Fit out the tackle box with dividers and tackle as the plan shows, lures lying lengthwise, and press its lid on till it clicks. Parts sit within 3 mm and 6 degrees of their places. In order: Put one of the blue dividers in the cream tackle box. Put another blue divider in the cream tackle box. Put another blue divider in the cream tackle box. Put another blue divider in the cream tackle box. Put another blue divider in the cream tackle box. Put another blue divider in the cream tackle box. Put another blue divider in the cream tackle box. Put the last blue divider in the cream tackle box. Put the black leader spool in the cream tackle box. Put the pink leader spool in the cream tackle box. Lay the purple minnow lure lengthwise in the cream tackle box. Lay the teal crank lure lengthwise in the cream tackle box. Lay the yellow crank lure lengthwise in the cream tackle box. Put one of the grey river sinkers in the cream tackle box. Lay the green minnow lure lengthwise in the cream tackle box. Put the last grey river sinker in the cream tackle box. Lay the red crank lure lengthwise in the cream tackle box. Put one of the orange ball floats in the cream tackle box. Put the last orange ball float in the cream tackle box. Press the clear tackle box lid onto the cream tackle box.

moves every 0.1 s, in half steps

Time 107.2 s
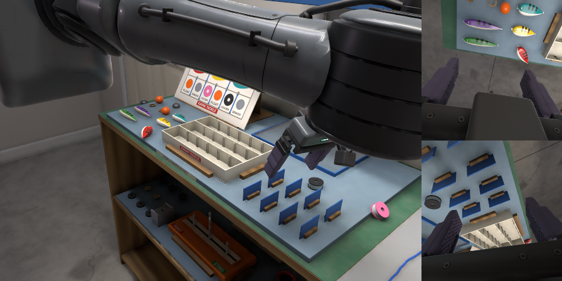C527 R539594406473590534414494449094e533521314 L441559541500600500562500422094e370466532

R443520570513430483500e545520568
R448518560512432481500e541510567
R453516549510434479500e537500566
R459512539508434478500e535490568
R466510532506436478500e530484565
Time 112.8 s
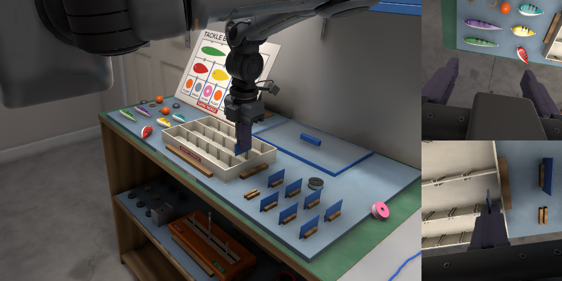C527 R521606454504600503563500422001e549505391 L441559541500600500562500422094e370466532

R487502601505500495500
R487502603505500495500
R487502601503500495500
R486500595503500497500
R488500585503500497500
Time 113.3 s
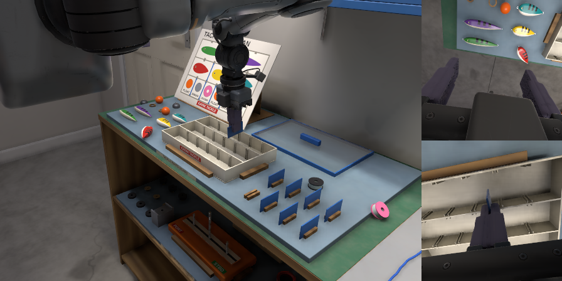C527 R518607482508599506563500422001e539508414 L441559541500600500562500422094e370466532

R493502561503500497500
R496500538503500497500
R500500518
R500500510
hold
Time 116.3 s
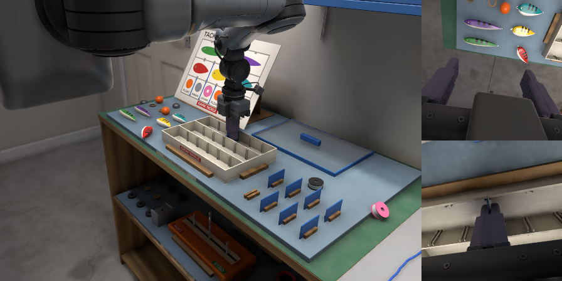C527 R517619490501600501563500422003e530517425 L441559541500600500562500422094e370467532

hold
hold
hold
R500492500
R500480500
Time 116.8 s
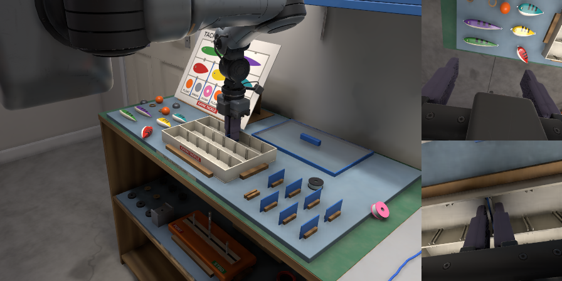C527 R517618490501600501563500422012e530516425 L441559541500600500562500422094e370467532

R503466495
R506454489
R514458470
R528480441
R538498420500500500510
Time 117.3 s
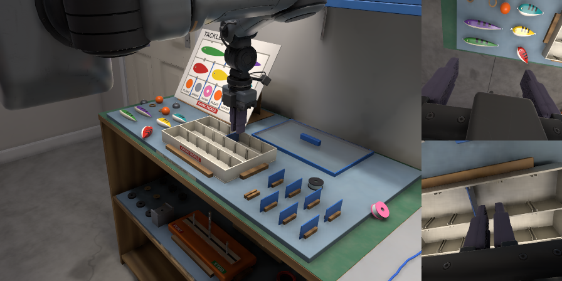C527 R522609480501600501563500422012e537510417 L441559542500600500562500422094e370467532

R542506409e549488422
R542506409
R542504409498500502500
R541506407
R544506409
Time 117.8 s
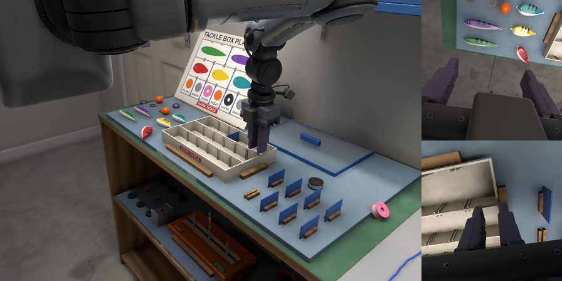C527 R532611457500600501563501422022e549508393 L441559541500600500562500422094e370466532

R543506413
R538504418
R529504436e509492439
R519504457
R513502477
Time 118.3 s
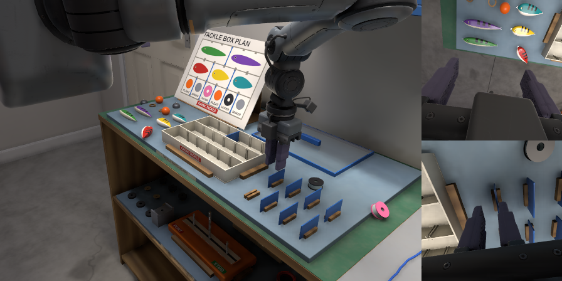C527 R541612437500600501563501422022e552507374 L441559541500600500562500422094e370466532

R507502486
R503500493
hold
hold
R500512500
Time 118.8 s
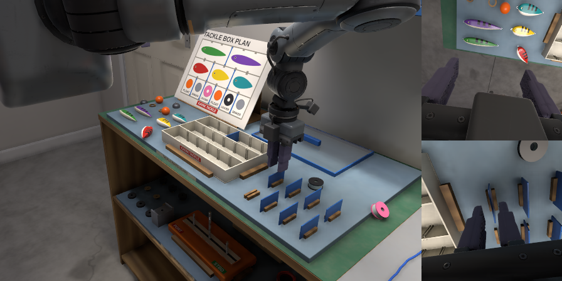C527 R542612436500600501563500422022e553507372 L441559541500600500562500422094e370466532

R500526498
R500532498
R500532500500498500478
R500524500
R500512500
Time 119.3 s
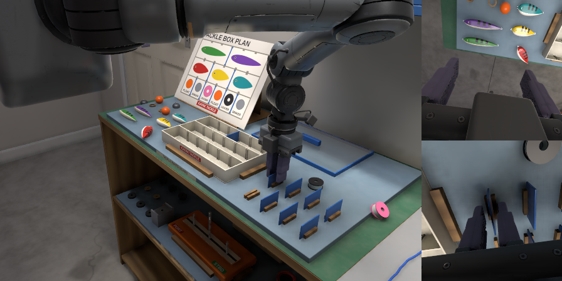C527 R542620436500600500563500423013e553511374 L441559541500600500562500422094e370466532

hold
hold
hold
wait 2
R500488500
R500470500
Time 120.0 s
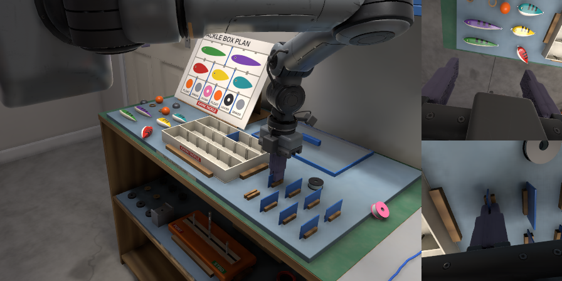C527 R542620436500600500563500423001e553511373 L441559541500600500562500422094e370466532

R500452502
R495442507
R479450525502500498500e496468519
R461466545501500496500
R445484565503500495500
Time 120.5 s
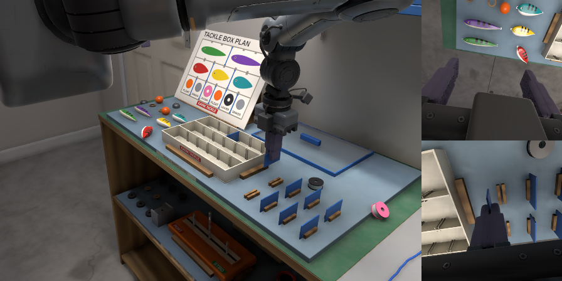C527 R538606441502600501563500422001e552504377 L441559541500600500562500422094e370466532

R434498576505500495500
R431504578505500495500
R433504578505500493500
R436504573505500493500e469502584
R443502566505500495500
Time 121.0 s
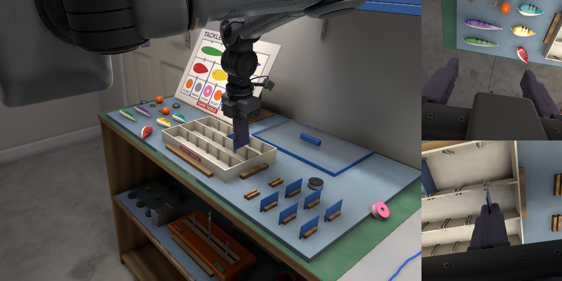C527 R519607462508600506563500422001e546506400 L441559541500600500562500422094e370466532

R459500548503500497500
R476500530503500497500
R487502515
R493500508
R497500505
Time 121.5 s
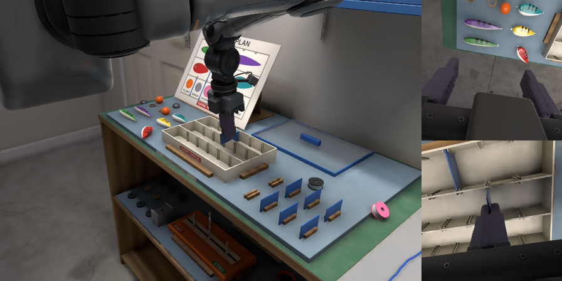C527 R513607470510599508563500422001e542507409 L441559541500600500562500422094e370467532

hold
hold
hold
hold
R500508498
R498516498
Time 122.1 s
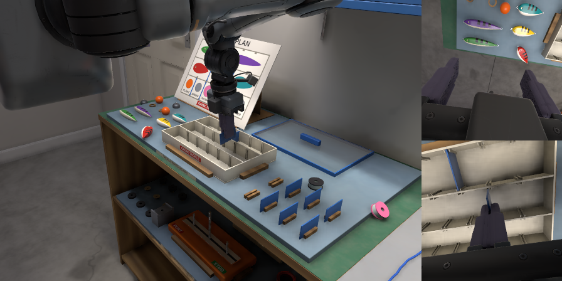C527 R513608470510599508563500422001e542507409 L441559541500600500562500422094e370467532

R497516497500498502500
R495510497498498502500
R500506498495500505500
R500506500494500510500
R500508502492500510500
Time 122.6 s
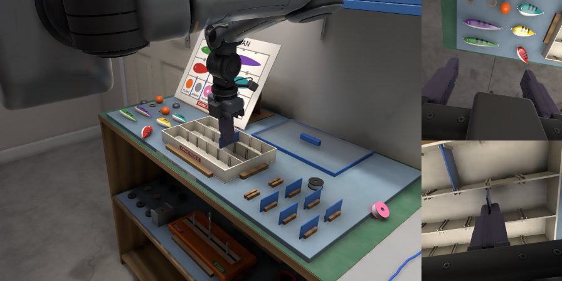C527 R512611470505600505564501423001e542510409 L441559541500600500562500422094e370467532

R502510502492500510500
R502518502493500508500
R502524500
R500528500498500500500
R500528500
